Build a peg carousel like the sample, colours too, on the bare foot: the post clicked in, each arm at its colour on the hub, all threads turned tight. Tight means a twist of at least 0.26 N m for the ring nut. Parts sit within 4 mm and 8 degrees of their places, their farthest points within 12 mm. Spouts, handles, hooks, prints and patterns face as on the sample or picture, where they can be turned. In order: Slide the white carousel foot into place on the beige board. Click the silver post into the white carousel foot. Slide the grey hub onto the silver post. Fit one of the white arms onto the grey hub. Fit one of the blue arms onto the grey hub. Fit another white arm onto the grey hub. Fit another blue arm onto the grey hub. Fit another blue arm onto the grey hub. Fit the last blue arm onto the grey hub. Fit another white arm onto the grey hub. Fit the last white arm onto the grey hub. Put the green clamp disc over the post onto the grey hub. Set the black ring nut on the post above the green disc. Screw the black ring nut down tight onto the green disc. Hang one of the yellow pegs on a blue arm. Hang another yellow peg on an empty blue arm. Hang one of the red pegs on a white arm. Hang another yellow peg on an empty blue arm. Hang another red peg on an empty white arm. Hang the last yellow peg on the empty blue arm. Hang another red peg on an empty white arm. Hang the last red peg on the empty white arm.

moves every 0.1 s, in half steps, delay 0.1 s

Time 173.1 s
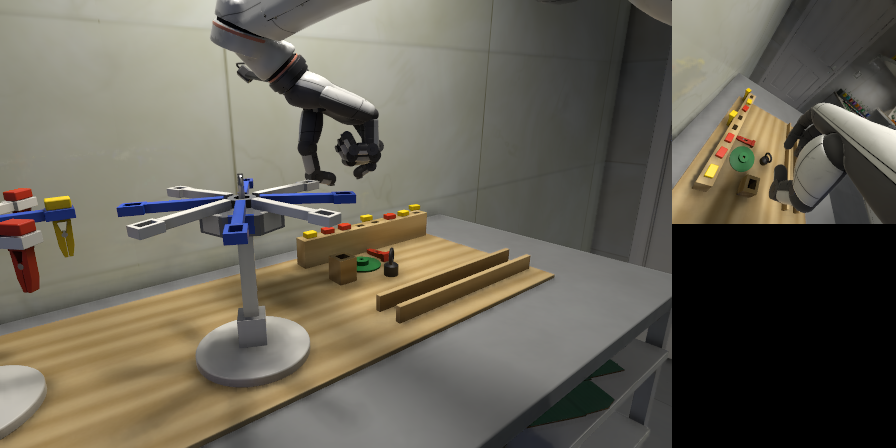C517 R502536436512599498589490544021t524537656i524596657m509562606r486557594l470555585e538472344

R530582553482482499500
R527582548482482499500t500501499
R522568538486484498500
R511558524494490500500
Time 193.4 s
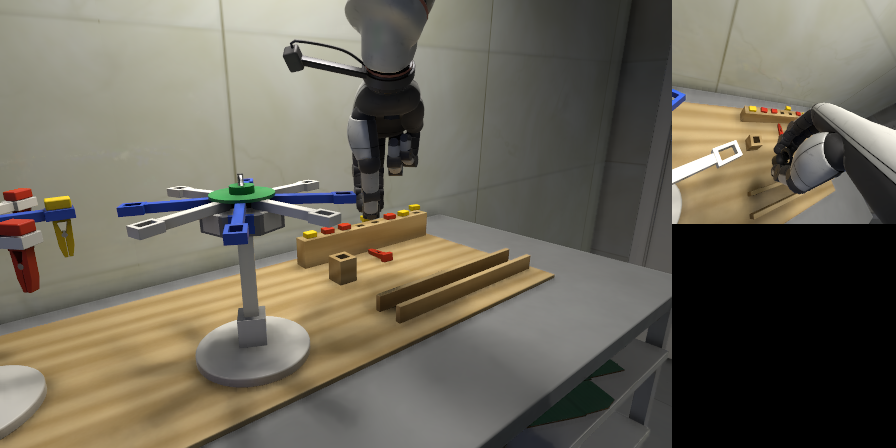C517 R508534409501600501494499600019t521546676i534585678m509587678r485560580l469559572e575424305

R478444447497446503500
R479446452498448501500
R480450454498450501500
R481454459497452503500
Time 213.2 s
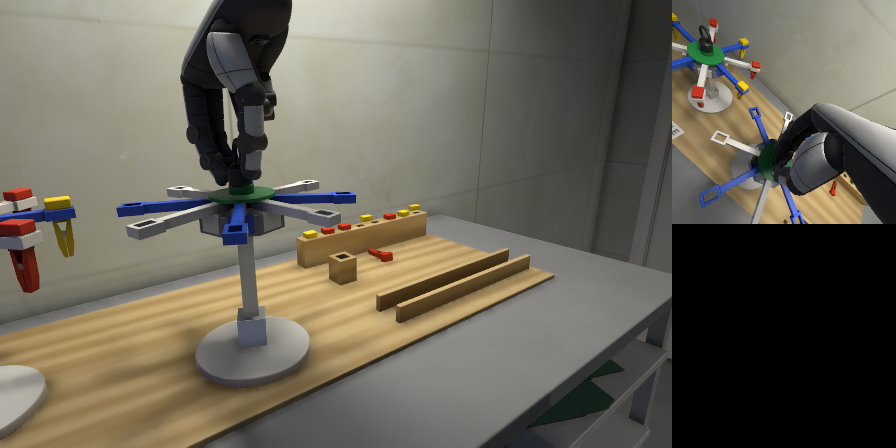C517 R468516374512598483438521576020t521545676i534586677m509587677r486559580l469559572e567426303

R504494501502578499500t501513497m500494498r499502499
R504496499501584496500
R504496499501594496500
R505496497501604498500
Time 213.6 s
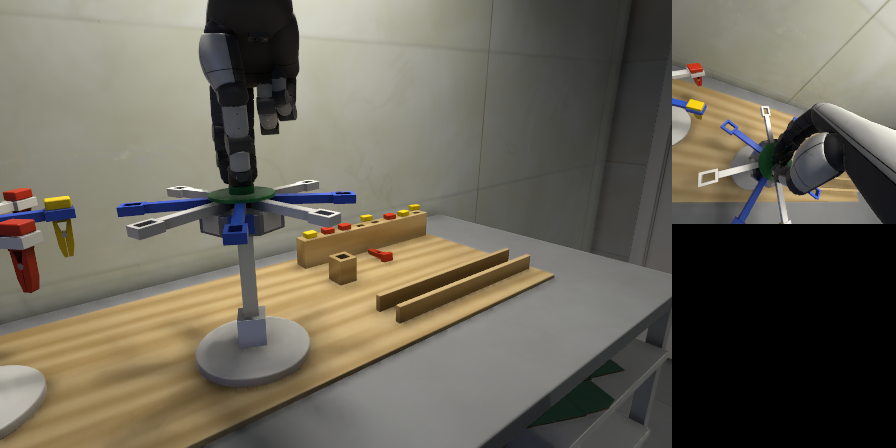C517 R468515374501598479492521597020t520546676i534587677m509588677r486561579l469559572e562428303

R506498495501608498500t502510497
R506498495499606496500t502509498m500495498
R504498495499606496500t502508498i499495499
R504498495499608498500
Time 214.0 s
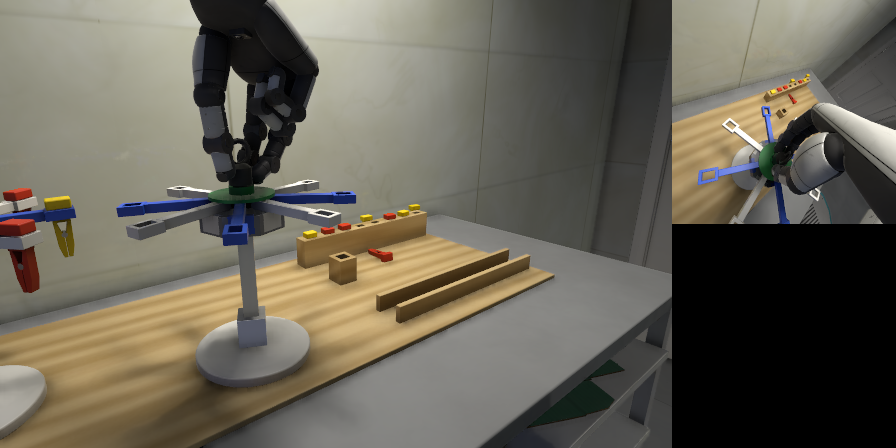C517 R468515374485598485564521574020t521546676i534587678m509588678r485561579l469559572e549435308

R504498495499606498500t501507498
R503498497498602499500m499495498
R503498497498586499500t501506499i499496499m499496499
R503498497498568499500
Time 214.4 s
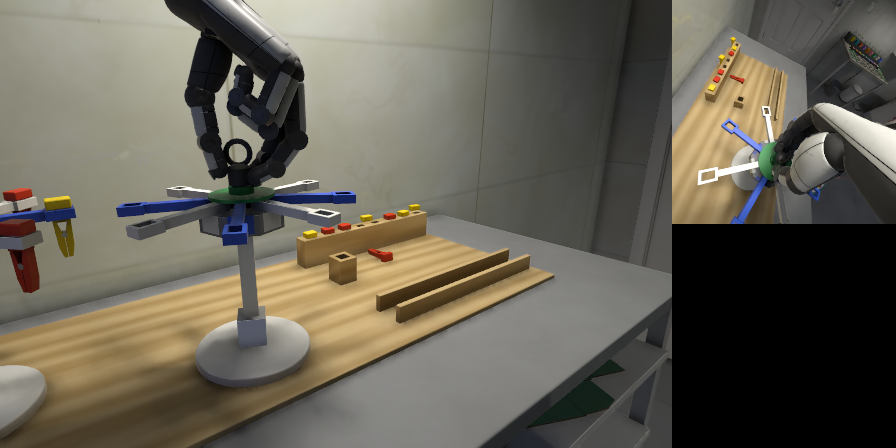C517 R468515374479598500597521510020t520546676i534587678m509588678r485561579l469559572e539446316

R502498499498540499500t502506499
R502498499t502505499i499497499
Rt502503499m500498499r500500501l501500501
Rt501501499i500498499r500499502l501499502
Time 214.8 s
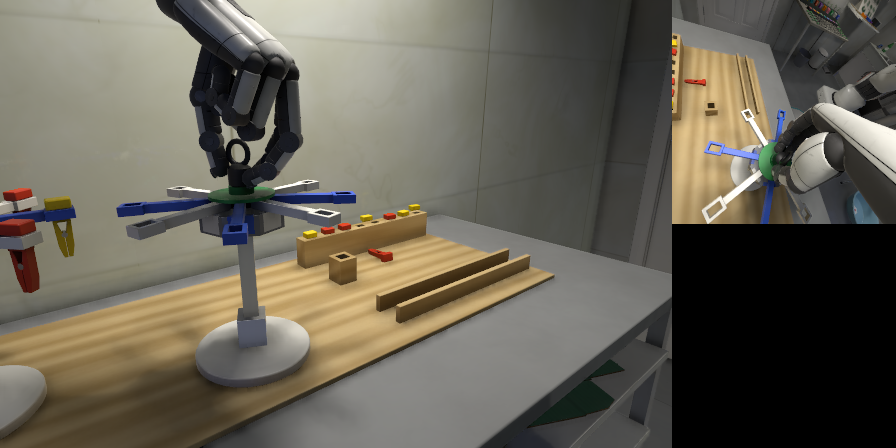C517 R468515374480598504597520486021t521546676i534587678m508588678r485561579l469559572e536450318

Rt501501500i500499500m500499500
R502498499499496502500t500501500r500500499l500500499
R502498499499488502500t500501500i500501500m500501500r500501498
R502498499500470500500t500499500i500501500m500501500
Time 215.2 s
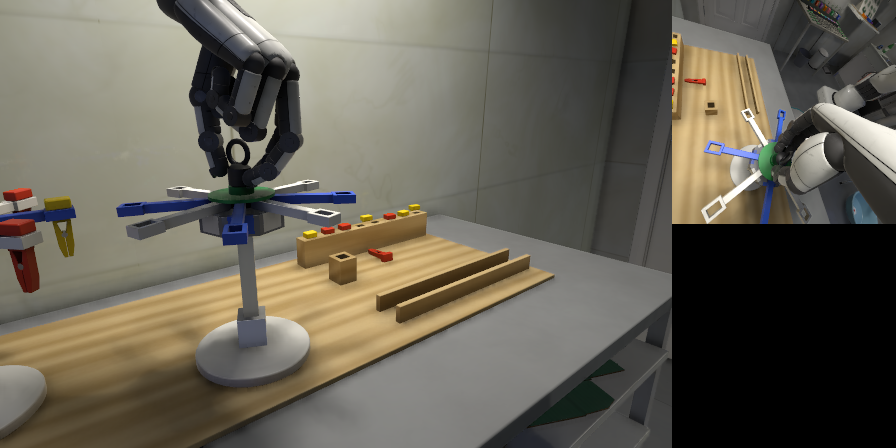C517 R468515374480598503597521489022t521545676i534588678m508588678r486560580l469559573e537449318

R500498500500448500500t500498500i500502500m500502500
R502498501500424500500t500497500i500502500m500503500
R502496501500408500500t500494500i500506500m500507500r500499502l501499502
R502496501501402502500i500506500m500509500r500496504l500499502
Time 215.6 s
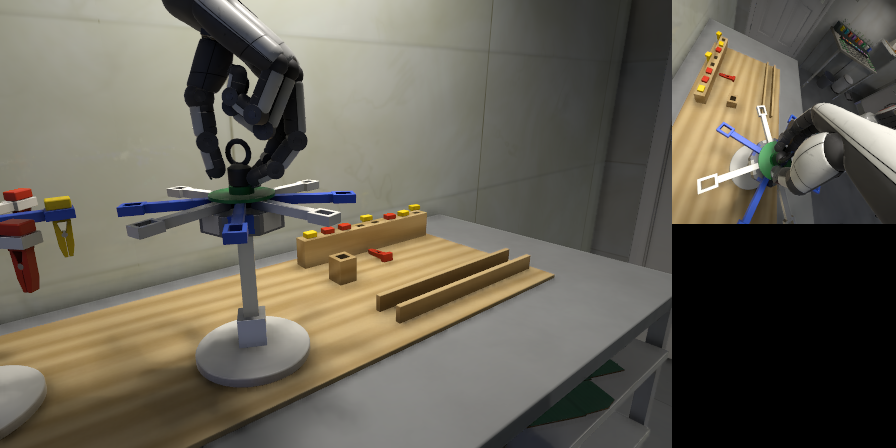C517 R468516374481598492592520533027t521542676i534590678m508590678r486561579l469559572e543441312

R500496500501400502500t500496500m500505500r500497508l500499506
R500494500501398502500m501501500r500499506l502496506
R500494500501398502500r500500504l502498507
R499494502501398502500r500500503l501499506
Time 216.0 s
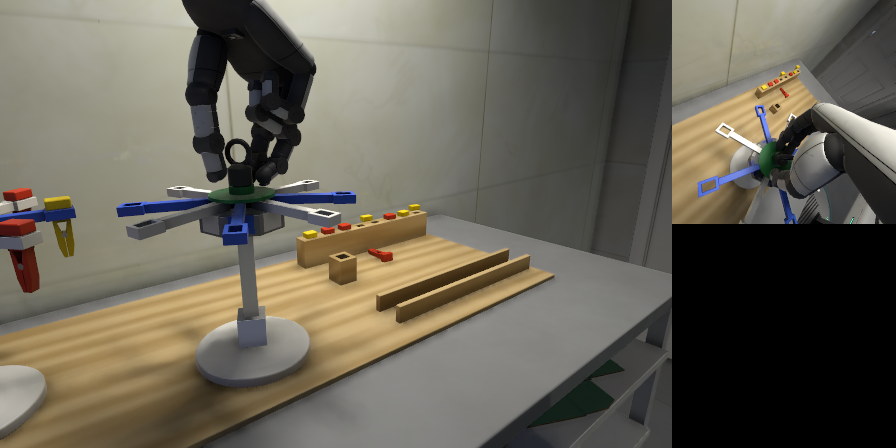C517 R468516374491598481543521588037t521538676i534596678m509597678r486558587l470555579e555431305

R499494502501398502500r500500503
R499496502501406504500r500500503
R500496500501414504500r500500503l500500501
R500496500501424504500r500500503
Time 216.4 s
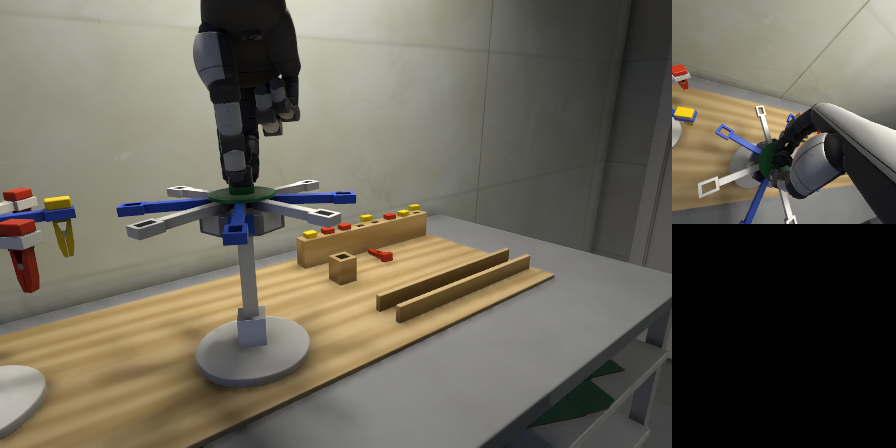C517 R468515374507598480471522593038t521537676i534596678m509596678r486557591l470556584e564427303

R501496498501430504500
R501496498499432504500
R501496498499434504500
R501496498499434504500
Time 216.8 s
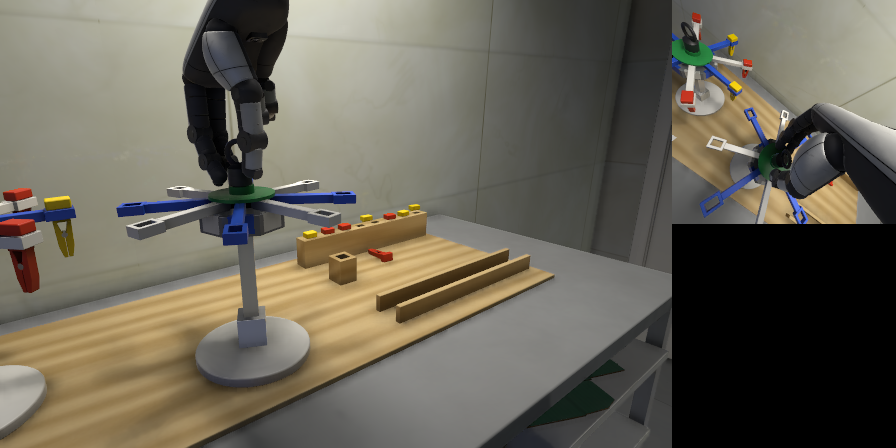C517 R468515374516598487427521565038t521537676i534596678m509596678r486557594l469555584e567427305

R502498494498434501500
R502498494498432501500
R501498496498432501500
R503498497498432501500
